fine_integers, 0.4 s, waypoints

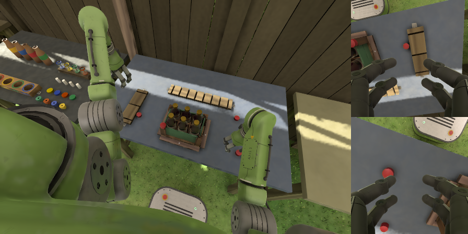R 429 -167 120, 0 1 -100, -33 94 1, 41, tips 18 -29 147, 18 29 147, -18 29 147, -18 -29 147. L 493 423 312, 0 -1 -100, 22 98 -1, 42, tips 19 29 147, 18 -29 147, -18 -29 147, -18 29 146. Base. Camera 98 23 814, 49 16 -85, 32 -95 0
42874,-16743,11961,5298,-30945,-132,4127,1836,-2862,14701,1842,2865,14691,-1842,2905,14680,-1842,-2916,14667,49336,42345,31218,3450,31175,-94,4192,1864,2927,14661,1843,-2865,14658,-1842,-2878,14658,-1842,2897,14620,0,0,0

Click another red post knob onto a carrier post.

44698,-22712,6824,8015,-30382,-7,4127,1836,-2852,14702,1842,2880,14646,-1842,2923,14689,-1842,-2926,14661,49347,42341,31210,3452,31189,-89,4223,1866,2934,14659,1842,-2852,14650,-1842,-2948,14649,-1842,2906,14614,-2,-3,1
